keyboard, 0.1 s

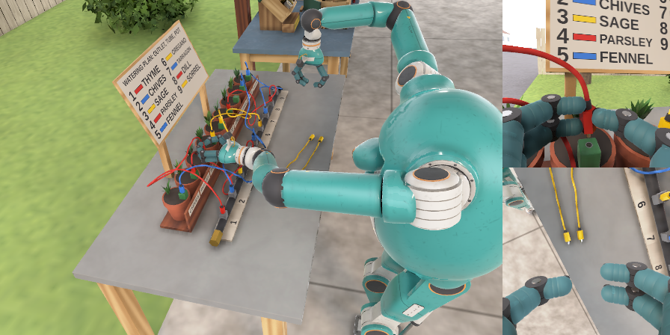R 154 708 1267, -1 100 -1, -82 0 58, 26, tips 0 -22 129, 12 21 131, -12 21 130. L -236 774 1045, -89 0 45, 45 -1 89, 6, tips 0 14 129, 12 -9 130, -12 -10 130. Base. Camera 933, -5 65 76, 100 8 0

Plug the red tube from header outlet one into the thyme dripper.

L> f1 w1 k1 x6
